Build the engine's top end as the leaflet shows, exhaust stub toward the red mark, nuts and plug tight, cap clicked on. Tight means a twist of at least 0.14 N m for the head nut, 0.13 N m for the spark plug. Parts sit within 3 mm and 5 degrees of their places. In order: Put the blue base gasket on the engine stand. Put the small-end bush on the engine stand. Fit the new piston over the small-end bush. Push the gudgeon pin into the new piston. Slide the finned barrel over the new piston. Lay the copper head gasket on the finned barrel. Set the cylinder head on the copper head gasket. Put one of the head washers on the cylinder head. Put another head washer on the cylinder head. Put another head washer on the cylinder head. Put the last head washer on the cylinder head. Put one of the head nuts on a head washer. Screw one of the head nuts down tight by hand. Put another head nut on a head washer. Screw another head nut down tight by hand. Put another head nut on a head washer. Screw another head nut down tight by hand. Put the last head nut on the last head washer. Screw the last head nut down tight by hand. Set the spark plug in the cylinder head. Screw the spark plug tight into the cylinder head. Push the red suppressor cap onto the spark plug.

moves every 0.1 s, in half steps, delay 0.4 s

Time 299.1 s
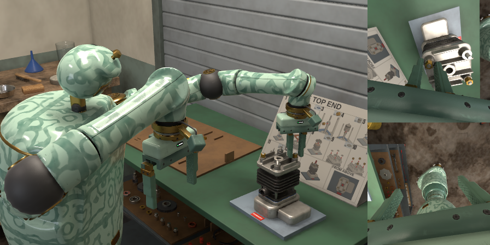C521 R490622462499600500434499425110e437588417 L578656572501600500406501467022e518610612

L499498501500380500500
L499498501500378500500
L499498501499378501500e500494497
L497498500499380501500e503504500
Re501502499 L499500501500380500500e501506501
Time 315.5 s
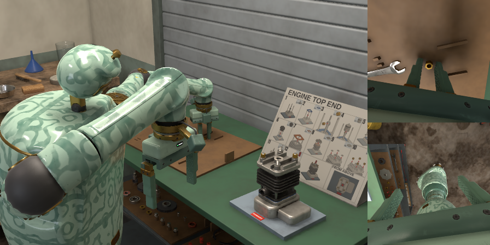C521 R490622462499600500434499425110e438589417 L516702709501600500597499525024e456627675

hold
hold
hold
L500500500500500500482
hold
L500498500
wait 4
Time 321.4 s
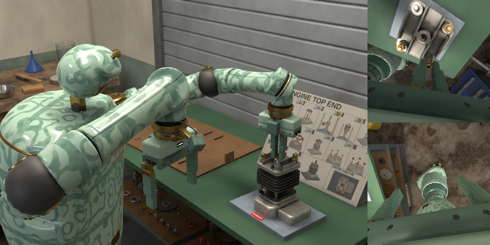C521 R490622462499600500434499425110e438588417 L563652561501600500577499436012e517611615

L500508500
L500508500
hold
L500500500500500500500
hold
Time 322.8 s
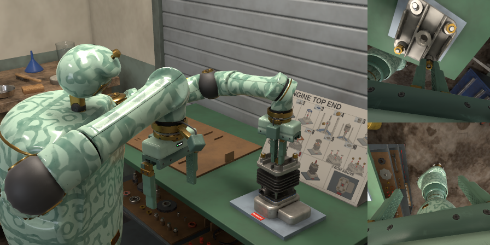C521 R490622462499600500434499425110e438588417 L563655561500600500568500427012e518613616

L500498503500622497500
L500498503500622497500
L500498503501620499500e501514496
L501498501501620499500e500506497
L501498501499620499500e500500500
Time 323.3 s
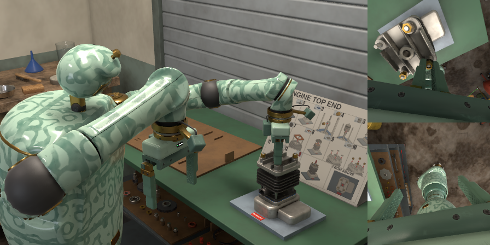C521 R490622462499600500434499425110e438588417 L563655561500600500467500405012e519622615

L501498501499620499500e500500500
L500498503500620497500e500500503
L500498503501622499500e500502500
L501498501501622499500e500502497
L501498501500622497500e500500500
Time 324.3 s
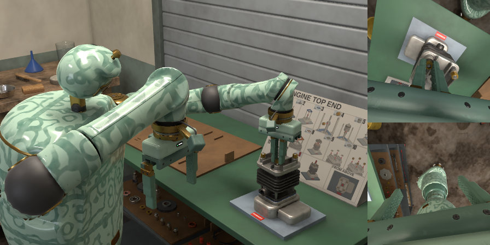C521 R490622462499600500434499425110e438589417 L563656561500600500440500580012e520624613

L499498501499620499500e500496503
L499498501500620497500e501500499
L500498503500620497500e501500499
L500498503500612500500e499502501
L500498503500574500500
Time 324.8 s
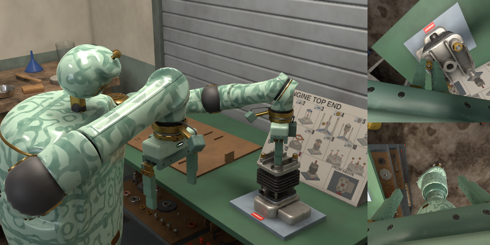C521 R490622462499600500434499425110e438589417 L563656561500600500543500590012e520624613

hold
hold
hold
hold
hold
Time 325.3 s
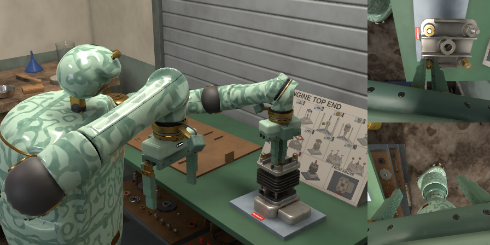C521 R490622462499600500434499425110e438589417 L563656561500600500593500536012e520625613

L499500501500500500500
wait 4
L500498503500450500510
L500498503500402500500
L499498504500378500500
L499498501500378500500
L499498501500380500500
L500498500500380500500
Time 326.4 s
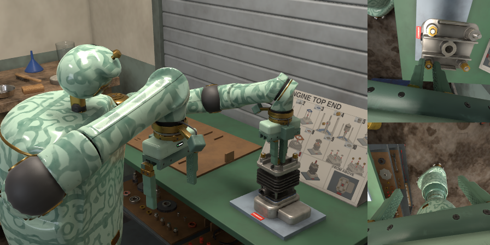C521 R490622462499600500434499425110e438589417 L563656561500600500577500564022e519622614

L499498499500378500500
L497498500499376501500
L497498500499378501500
L499498501500380500500
L500498500501380501500
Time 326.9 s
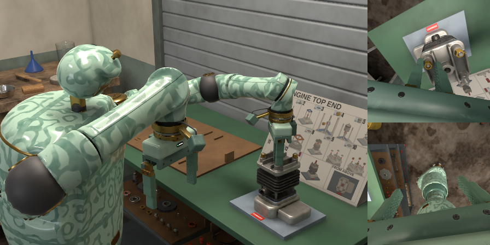C521 R490622462499600499434499425110e438589417 L563656561501600500479500598022e518614616

L500498500499380501500
L500498500499378501500
L499498501500378500500
L499498501500380500500e487460493
L497498500500380500500
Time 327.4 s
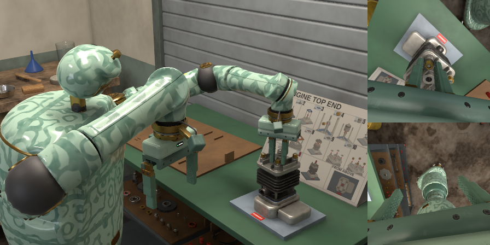C521 R490622462499600500434499425110e438589417 L563656561500600500403500526022e516606616

L500498500500380500500
L500498500500378500500e497490494
L499498501499378501500e499498501
L499500501499380501500e503504500
L497498500500380500500e500500500
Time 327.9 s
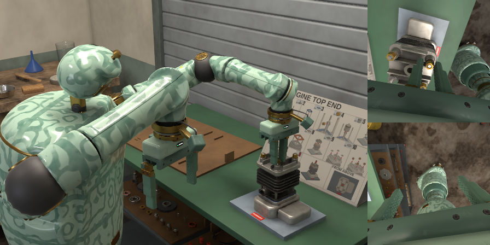C521 R490622462499600500434499425110e438589417 L563656561501600500432501427022e513597614

L497500500500378500500e501500499
L500498500500378500500e499500501
L500498500500386500500e501502499
L499500501500428500500
hold
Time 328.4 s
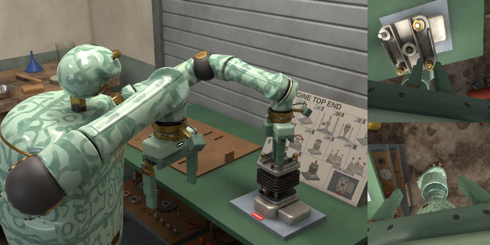C521 R490622462499600500434499425110e438589417 L563655561501600500533500406022e513597613

hold
L500498500500500500500
hold
hold
L497500500500548500478
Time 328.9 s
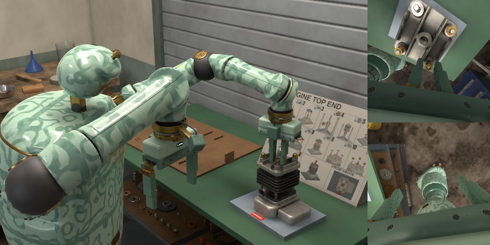C521 R490622462499600500434499425110e438589417 L563655561501600500578500437022e513597613

L497500500500598500500
L499500501500620500500
L499500501500620500500
L499500501500622500500
L499500501500622500500
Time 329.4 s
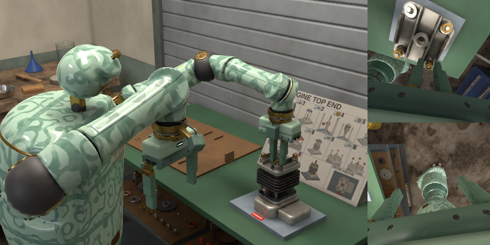C521 R490622462499600500434499425110e438589417 L563655561500600500553500415013e514599614

L499500501500620500500
L499500501500620500500
L500500503500622500500
L500500503500620500500
L499500504500622500500
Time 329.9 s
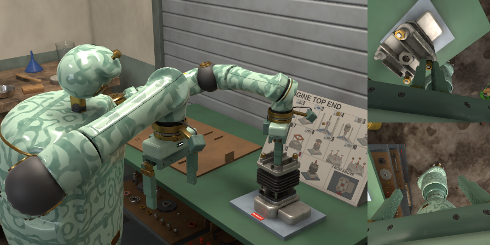C521 R490622462499600500434499425110e438589417 L563656561501600500450501413012e517608616

L500500503499622499500
L500500503499622499500
L500500503500622497500
L501500504500622497500
L501500504500622497500
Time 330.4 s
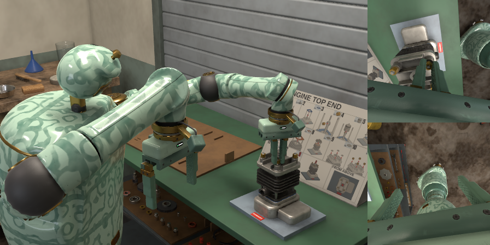C521 R490622462499600500434499425110e438589417 L563656561500600500400500504012e518616615

L501500504500620497500
L501500504500622497500e501510499
L503500503500620497500e500498500
L503500503500620497500e501498499
L503500503501622499500e499502501
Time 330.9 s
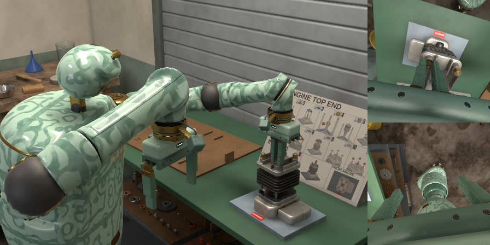C521 R490622462499600500434499425110e438589417 L563656561500600500459500591012e520624614

L503500503501622499500e500502500
L501500501500622497500e499500504
L501500501499614499500
L501500501500572500500e499502501
L501498501500528500500
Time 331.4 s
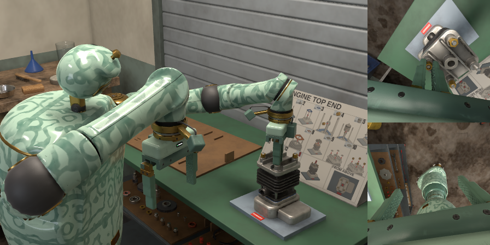C521 R490622462499600500434499425110e438589417 L563656561500600500561500579012e520624614

hold
hold
L500500500500500500500
hold
hold
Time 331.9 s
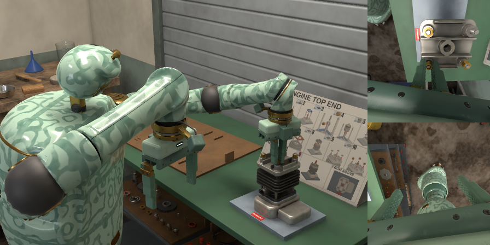C521 R490622462499600500434499425110e438589417 L563656561500600500593500536012e520625614

hold
L500500500500500500500
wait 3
L500500500500490500510
L500500500500448500500
L500498500500404500500
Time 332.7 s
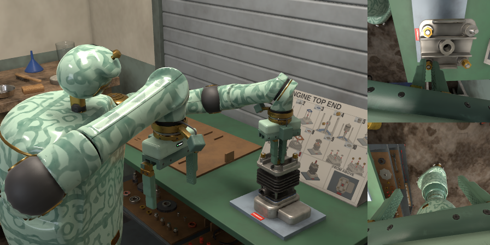C521 R490622462499600500434499425110e438589417 L563656561500600500594500535012e520625613

L499496501500382500500
L499496501500380500500
L500498500500378500500
L500500500500380500500
L497498500500380500500
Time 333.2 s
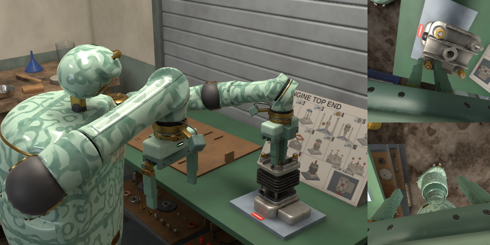C521 R490622462499600500434499425110e438589417 L563656561500600500561500579022e519620615

L497498500500378500500
L499498501500378500500
L500498500500380500500
L499498499499378501500
L499498499499380501500
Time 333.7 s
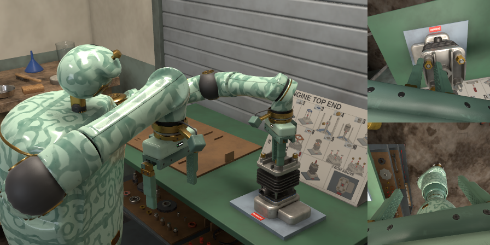C521 R490622462499600500434499425110e438589417 L563656561501600500458500591022e517612616

L499498501500380500500
L499498501500378500500
L499498501500378500500e489462491
L499498501499380501500
L500498500499378501500
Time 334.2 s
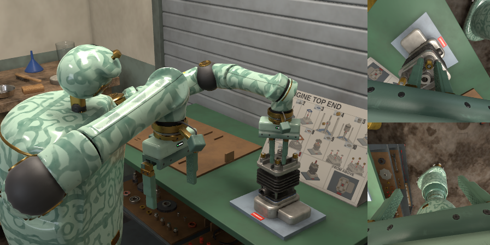C521 R490622462499600499434499425110e438589417 L563656561501600500400501505022e516604616

L500500500499378501500e496486493
L500498500500378500500e500498497
L499498501500378500500e503504500
L497498500500380500500e501504501
L497500500499380501500e500500500
